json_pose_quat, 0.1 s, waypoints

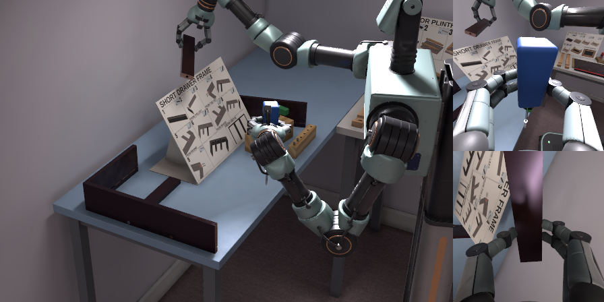R 714 -439 363, 39 -3 -92, 90 21 37, 35, tips 0 -25 144, 12 27 146, -12 27 146. L 395 3 325, 9 -97 -22, -100 -10 0, 35, tips 0 29 146, 12 -23 144, -12 -23 144. Base. Camera 230 1751 1270, 14 -85 -51, -99 -16 0
{"right": {"position": [0.714, -0.439, 0.363], "rotation": [0.162, 0.619, 0.760, 0.112], "gripper": 0.035, "thumb": [0.000, -0.025, 0.144], "index": [0.012, 0.027, 0.146], "middle": [-0.012, 0.027, 0.146]}, "left": {"position": [0.395, 0.003, 0.325], "rotation": [0.419, 0.580, -0.525, 0.461], "gripper": 0.035, "thumb": [0.000, 0.029, 0.146], "index": [0.012, -0.023, 0.144], "middle": [-0.012, -0.023, 0.144]}, "base": [0.000, 0.000, 0.000]}

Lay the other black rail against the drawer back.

{"right": {"position": [0.715, -0.440, 0.363], "rotation": [0.157, 0.624, 0.757, 0.111], "gripper": 0.020, "thumb": [0.000, 0.012, 0.125], "index": [0.012, -0.006, 0.132], "middle": [-0.012, -0.007, 0.132]}, "left": {"position": [0.396, 0.002, 0.326], "rotation": [0.420, 0.579, -0.524, 0.462], "gripper": 0.020, "thumb": [0.000, -0.011, 0.128], "index": [0.012, 0.009, 0.128], "middle": [-0.012, 0.010, 0.127]}, "base": [-0.011, 0.135, 0.008]}
